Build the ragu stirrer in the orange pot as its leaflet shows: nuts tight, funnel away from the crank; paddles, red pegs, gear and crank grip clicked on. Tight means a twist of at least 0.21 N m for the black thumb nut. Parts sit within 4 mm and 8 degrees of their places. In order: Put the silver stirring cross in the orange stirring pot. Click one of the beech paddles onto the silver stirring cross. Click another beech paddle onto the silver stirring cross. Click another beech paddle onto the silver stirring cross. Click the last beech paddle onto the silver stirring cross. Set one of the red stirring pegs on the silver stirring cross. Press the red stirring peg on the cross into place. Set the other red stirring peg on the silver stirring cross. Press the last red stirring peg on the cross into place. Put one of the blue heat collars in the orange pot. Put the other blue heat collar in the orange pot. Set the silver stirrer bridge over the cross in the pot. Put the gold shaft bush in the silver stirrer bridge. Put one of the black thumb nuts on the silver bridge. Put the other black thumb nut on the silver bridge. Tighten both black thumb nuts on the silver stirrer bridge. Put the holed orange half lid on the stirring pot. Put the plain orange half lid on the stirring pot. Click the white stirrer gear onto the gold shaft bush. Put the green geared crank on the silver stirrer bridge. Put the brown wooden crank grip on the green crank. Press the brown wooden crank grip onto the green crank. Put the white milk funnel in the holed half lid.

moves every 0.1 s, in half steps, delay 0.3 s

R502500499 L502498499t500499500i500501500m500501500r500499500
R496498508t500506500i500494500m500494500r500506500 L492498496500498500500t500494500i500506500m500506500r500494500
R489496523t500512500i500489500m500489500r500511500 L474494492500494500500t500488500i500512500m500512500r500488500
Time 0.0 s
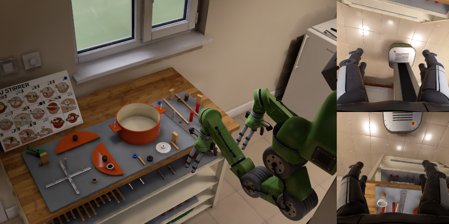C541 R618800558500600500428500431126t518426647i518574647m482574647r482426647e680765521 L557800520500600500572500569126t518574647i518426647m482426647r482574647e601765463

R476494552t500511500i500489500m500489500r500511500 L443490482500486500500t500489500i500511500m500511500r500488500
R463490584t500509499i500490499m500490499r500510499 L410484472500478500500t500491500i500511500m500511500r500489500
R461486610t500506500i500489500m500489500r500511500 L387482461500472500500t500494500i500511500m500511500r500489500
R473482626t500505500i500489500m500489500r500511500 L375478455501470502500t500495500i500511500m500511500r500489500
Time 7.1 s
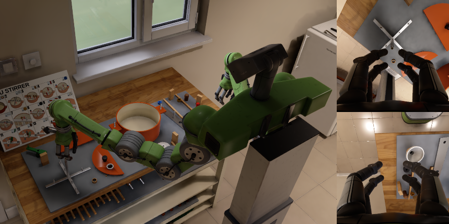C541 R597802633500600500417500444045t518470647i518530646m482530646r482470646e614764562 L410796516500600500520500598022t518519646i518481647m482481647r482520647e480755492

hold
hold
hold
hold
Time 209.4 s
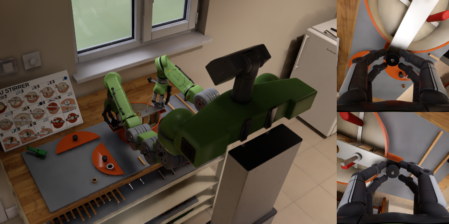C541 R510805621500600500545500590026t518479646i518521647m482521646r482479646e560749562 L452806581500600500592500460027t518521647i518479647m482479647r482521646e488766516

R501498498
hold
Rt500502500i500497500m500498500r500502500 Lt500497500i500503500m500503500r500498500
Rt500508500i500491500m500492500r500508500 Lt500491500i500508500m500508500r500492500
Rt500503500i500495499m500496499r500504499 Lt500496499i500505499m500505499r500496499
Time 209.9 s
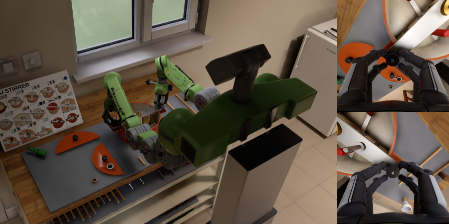C541 R510805621500600500527500596026t518479646i518521647m482521646r482479646e560748562 L452806581500600500598500479027t518521647i518479647m482479647r482521646e488766517

Rt500513495i500480491m500480492r500520492 Lt500486494i500521491m500521491r500480492
Rt500503500i500496500m500497500r500503500 Lt500496500i500503500m500504500r500497500
Rt500502501i500504502m500503502r500496502 Lt500501502i500497502m500496502r500500502
Rt500505498i500490496m500490496r500511496 L502496497t500493497i500513495m500512495r500489496
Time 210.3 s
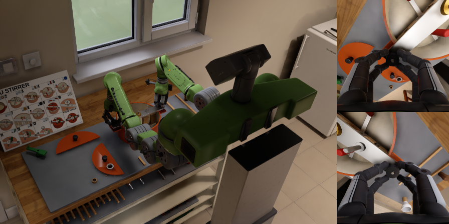C541 R510805621500600500527500596015t518484646i518515647m482516646r482484646e560748562 L452806581500600500598500478015t518515647i518484646m482485647r482516646e488766517

Rt500519490i500471483m500471483r500530483 Lt500479488i500532481m500531481r500470483
R501498498500506500500t500521487i500466478m500467480r500533480 L502498497500508500500t500476485i500536476m500536476r500467478
R502496497500546500500t500517490i500472483m500474485r500527484 L502496497502546501500t500479488i500532480m500530481r500471482
R502496497502588501500t499519489i500470481m500470481r500531481 L505494496502588501500t499478487i500535477m500529480
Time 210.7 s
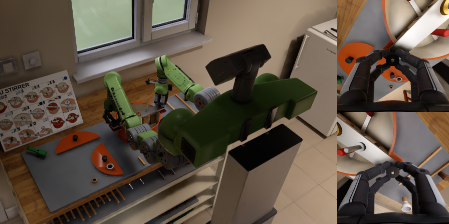C541 R510805621500600500527500596008t519488646i518512646m482512645r482487645e560748562 L452806581500600500598500478009t518512646i518487646m482488646r482511645e488766517

R501494496502608501500t498515491i500471480m500472481r500532479 L505492496500608500500t498479487i500533478m500530479r500471480
R501494496502612501500t498517489i500468477m500469478r500534476 L505492496500612500500t498480489i500533479m500528481r500472482
R501494496502614501500t498516490i500470478m500471479r500533477 L505492496500614500500t498482489i500532480m500527482r500473483
R499494497502614501500t498514491i500471480m500472481r500531479 L505492496500614500500t498483490i500531481m500526483r500474484
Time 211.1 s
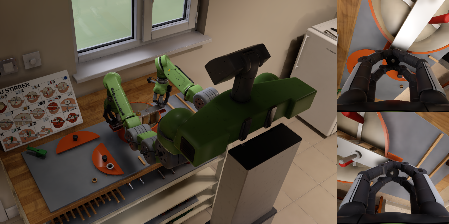C541 R510806621500600500557500582000t520496641i518505643m482505642r482492643e560750562 L452806581500600500585500447000t520506643i518493643m482497642r482504642e488767516

R499494497502614501500t498512492i500473481m500474482r500530480 L505494496500614500500t498485492i500529483m500523485r500476486
R501494498502612501500t498511493i500473482m500475483r500529482 L505494496500614500500t498488494i500526486m500520488r500479489
R500494500502612501500i500474483m500475484r500528482 L505494496500612500500t498490495i500523488m500517490r500482491
R500494500502614501500r500528483 L503494495500612500500t498491496i500521491m500515493r500484493
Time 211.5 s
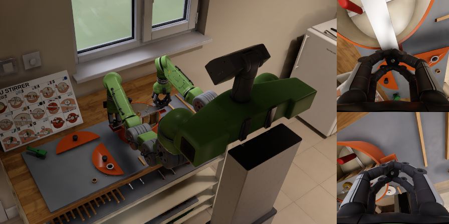C541 R510806621500600499599500512000t520498641i518505643m482504642r482492643e560754562 L452806581500600500517500402000t521504642i518492644m482498642r482504642e488765516

R500494500503614499500t498510494i500475484m500476485r500527483 L503494495500614500500t498494497i500517493m500511495r500488495
R500494500501614498500 L503496495500614500500t498495498i500515494m500508496r500491496
R502494501500612500500 L502496494500612500500t498498499i500511496m500504498r500493498
R502494501502612501500 L502496494500612500500t498499500i500508498m500502499r500496499
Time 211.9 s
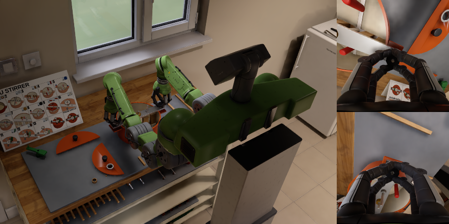C541 R510806621500600499575500434000t520498641i518505643m482504642r482492643e560758563 L452806582500600500438500421000t521504644i518491645m482497643r482505643e488763516

R502494501501614498500t498510494i500476485m500477486r500526484 L502498494502614501500t498500500i500506499m500499500r500498500
R502494501501614498500t498509494m500478486r500526485 L502498494502614501500t498501500i500504499m500499500r500499500
R503494499501614498500r500525485 L500498493500614500500t498501500i500503499m500498500r500500501
R504494501500612500500i500477485 L499498494499612502500t498501500i500502499m500497500r500501500
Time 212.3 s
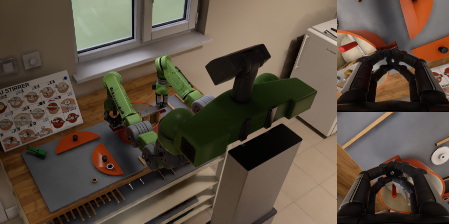C541 R510806621499600500501500400000t520498641i518505643m482504642r482492643e559761563 L452806582501600500400501494000t521506645i518491646m482496644r482506644e489761515

R504494501500612500500 L499498494501612503500i500501500m500497501r500501501
R504494501500614500500 L501498496502614501500t498502501m500497501
R504494498500614500500 L501498496500614500500i500501500r500502501
R504494498500614500500 L501498496500612500500m500497501
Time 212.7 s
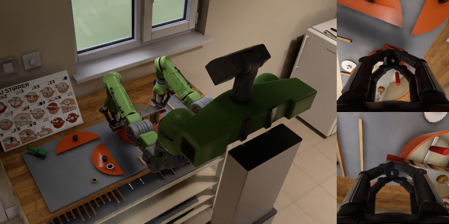C541 R509806621500600500426499432000t520497641i518505643m482504642r482492643e559763564 L452806581500600500429501570000t520507645i518491646m482495645r482506645e489758515

R504494498500614500500 L501500496500612500500
R504494498500614500500 L501500496502612501500i500501500
R505494496500614500500 L499500497502612501500m500497501r500502501
R505494496500614500500 L501500498500612500500
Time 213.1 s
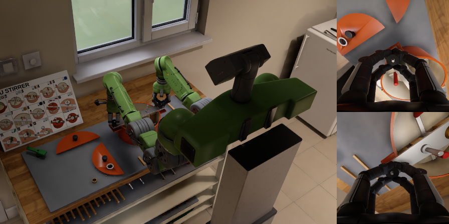C541 R509806621500600500401500510000t520497641i518505643m482505642r482492643e558765564 L452806581500600500506500600002t520508646i518490646m482494645r482507645e489755514

R504494498499614502500 L502498497500612500500
R503494495499604502500t498510494i500476484m500477485r500526484 L502500497500604500500
R503494495500566500500 L502500497500566500500
hold
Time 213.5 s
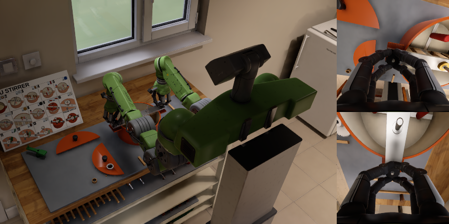C541 R510806621500600500442500581000t520497641i518505643m482505642r482492643e558766565 L452806581500600500578500562002t520508646i518490646m482493645r482508645e490751513

hold
hold
Rt499508495i500479487m500480488r500523486 L504500498500500500500t499503501i500499500m500497501r500502501
Rt499498500i500492495m500493496r500510495 Lt499507501i500495500m500493501r500507501
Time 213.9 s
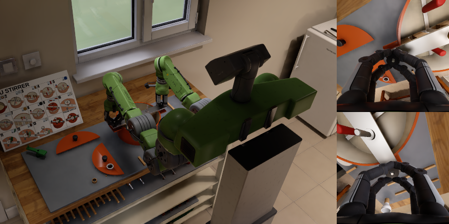C541 R510806621500600500488500599000t520497641i518505643m482505642r482492643e558766565 L452806581500600500599500516002t520508646i518490646m482492645r482508645e490749513

Rt499486505i500509503m500510503r500493502 Lt499511501i500490500m500488501r500511501
Rt499482505i500515503m500516504r500487503 Lt499511500i500490500m500488501r500512501
Rt499482505i500517503m500518504r500486503 Li500491501m500490501
R502498497500502500500t498487503i500514502m500516503r500488502 Li500496500m500495500
Rt499497501i500505501m500506501r500496501 Lm500499500
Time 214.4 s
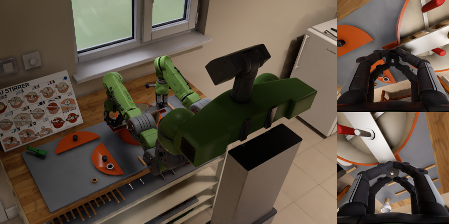C541 R510806621500600500488500599002t520491643i518509644m482508643r482490644e558766565 L452806581500600500599500516016t519516647i518484646m482485646r482515646e490749513

Rt499502500i500500501m500499500r500501500
R502498497502474501500i500497500r500502500 L501498498500474500500
R502496497502430501500 L502498497500430500500
R502496497500398500500 L502496497500400500500
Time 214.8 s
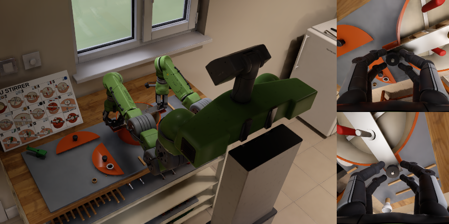C541 R510806621500600500489500599032t518476647i518524647m482524647r482477647e558766565 L452806581500600500599500516026t518521646i518479646m482478647r482521647e490749513

R502496497500388500500 L501498496500390500500
R502498497500388500500 L501498498500388500500
R502500497500390500500 L501498498500388500500
R501498498500388500500 L501498498502388501500
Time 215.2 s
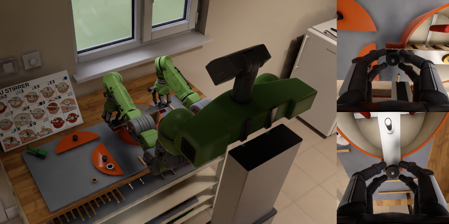C541 R510806621500600500438500578027t518479647i518521647m482521647r482479647e558766565 L452806581500600500575500566026t518521646i518479646m482479647r482521647e490751514

R504498498500388500500 L502498497500388500500
R504498498500388500500 L502498497500388500500
R502496497500388500500 L501498498500388500500
R502498497501388498500 L502498497500390500500
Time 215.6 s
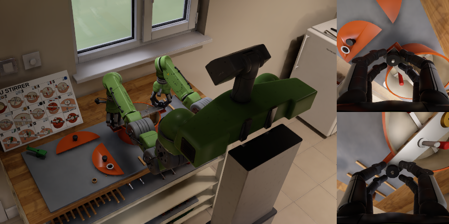C541 R510806621500600500400500506026t518479647i518521647m482521647r482479647e558765564 L452806581500600500501500600026t518521646i518479646m482479647r482521647e489755514

R502498497500388500500 L502498497500388500500
R502498497500388500500 L501498498500388500500
R501498498502390501500 L501498498498390499500
R501496498502390501500 L502498497498388499500
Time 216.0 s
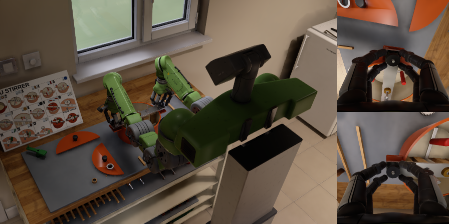C541 R510806621500600500429500429026t518479647i518521647m482521647r482479647e558763564 L452806581500600500426500567027t518521646i518479646m482479647r482521647e489759514

R502498497500388500500 L502498497500388500500
R502498497500388500500 L502498497500388500500
R502498497500388500500 L502498497500388500500
R502498497500388500500 L499498497500388500500
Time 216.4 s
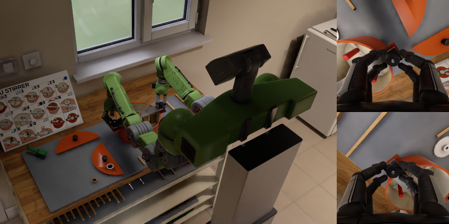C541 R510806621500600500505500400026t518479647i518521647m482521647r482479647e559761564 L452806581500600500401500489027t518521646i518479646m482479647r482521647e489761515

R501498498502388501500 L501498498500390500500
R501498498502388501500 L502498497500390500500
R502498497500390500500 L502498497500388500500
R502498497500390500500 L502498497500388500500
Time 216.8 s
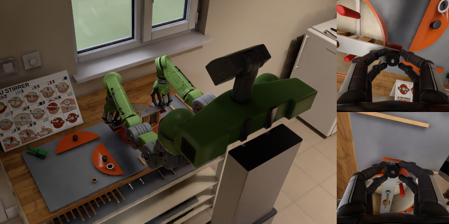C541 R510806621500600500578500438026t518479647i518521647m482521647r482479647e559758563 L452806581500600500442500419027t518521646i518479646m482479647r482521647e488764516

R501496498502388501500 L501496496500388500500
R503496499502388501500 L501498496500388500500
R502498497500388500500 L502498497500388500500
R502500497500388500500 L502498497500390500500
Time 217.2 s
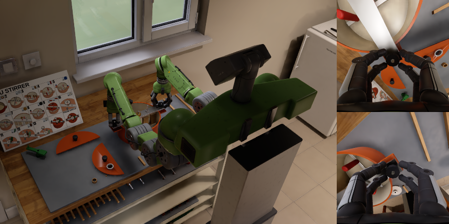C541 R510806621500600500599500517026t518479647i518521647m482521647r482479647e560755563 L452806581500600500522500402027t518521646i518479646m482479647r482521647e488765516

R502498497500388500500 L502498497500390500500
R502498497500414500500 L501496498500414500500
R501498498500460500500 L502498497500458500500
R501498498500490500500
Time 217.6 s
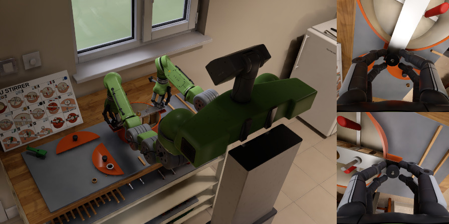C541 R510806621500600500553500585026t518479647i518521647m482521647r482479647e560751562 L452806581500600500587500451027t518521646i518479646m482479647r482521647e488766516

hold
L502496497502500501500
hold
hold
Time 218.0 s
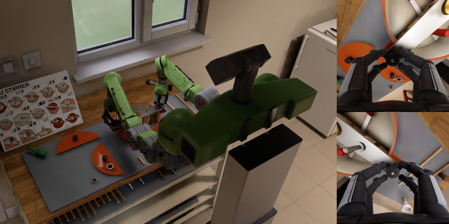C541 R510806621500600500526500597026t518479647i518521647m482521647r482479647e560749562 L452806581500600500598500478026t518521646i518479646m482479647r482521647e488766517

Rt500506500i500494500m500494500r500506500 Lt500495500i500505500m500506500r500494500
Rt500511500i500489500m500489500r500511500 Lt500489500i500511500m500510500r500489500
Rt500509497i500487496m500487496r500513496 Lt500492497i500512496m500512496r500488496
Rt500502500i500499500m500498500r500502500 Lt500499500i500501500m500501500r500498500
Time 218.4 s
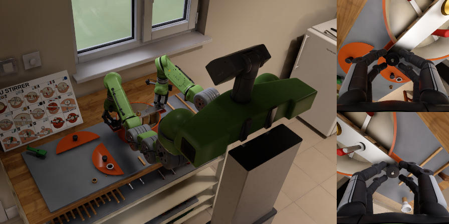C541 R510806621500600500526500596026t518479647i518521647m482521647r482479647e560749562 L452806581500600500598500479026t518521646i518479646m482479647r482521647e488767516

Rt500501500i500499500m500499500r500502500 Lt500501500i500501500m500501500r500499500
Rt500511496i500484494m500486494r500517493 Lt500487495i500519492m500518492r500482492
Rt500521490i500471485m500471485r500530484 Lt500475488i500534481m500533481r500466480
Rt500517492i500476487m500477488r500525487 Lt500475486i500537476m500535477r500464476
